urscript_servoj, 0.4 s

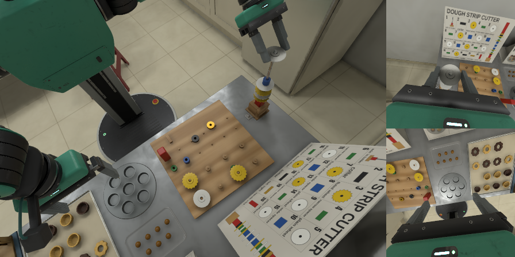R joints 106 27 -88 89 -76 99 -116, 603 -92 1047, 0 0 -100, 0 -100 0, 110. L joints 94 85 -77 119 72 -65 -144, 582 454 1055, 74 -3 -67, -3 -100 0, 52. Torso joints 530. Camera 816 95 1457, -42 15 -90, 57 81 -13
servoj([1.8556, 0.4663, -1.5395, 1.5568, -1.3177, 1.7313, -2.0264]) # right
rq_move(0) # right
servoj([1.6410, 1.4918, -1.3362, 2.0808, 1.2647, -1.1260, -2.5181]) # left
rq_move(133) # left
set_torso([0.530])

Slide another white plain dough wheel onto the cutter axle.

servoj([1.5102, 1.5267, -1.4050, 2.1177, 1.1263, -0.9656, -2.4442]) # left
rq_move(157) # left
